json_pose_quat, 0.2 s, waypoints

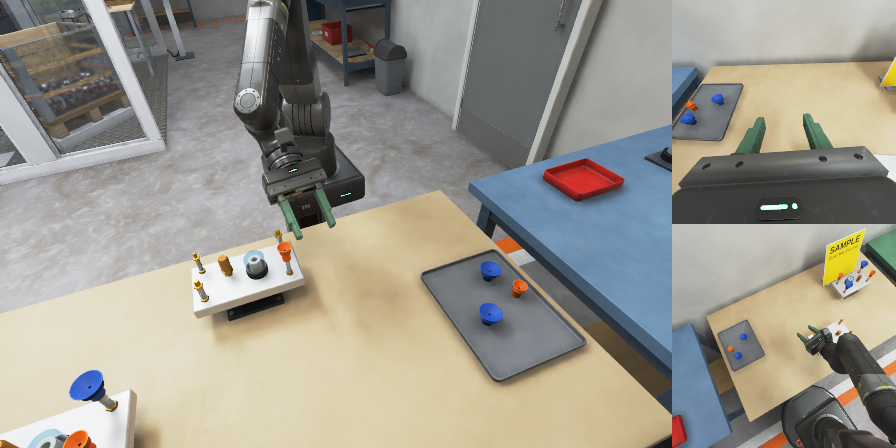R 498 -141 1058, 85 5 -53, 6 -100 0, 54. Base. Camera 960 -266 1479, -71 25 -66, 39 92 -6
{"arm": {"position": [0.498, -0.141, 1.058], "rotation": [0.014, -0.875, -0.027, -0.483], "gripper": 0.054}, "base": [0.000, 0.000, 0.000]}

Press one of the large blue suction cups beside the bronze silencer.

{"arm": {"position": [0.527, -0.095, 1.058], "rotation": [0.038, -0.873, -0.071, -0.482], "gripper": 0.057}}
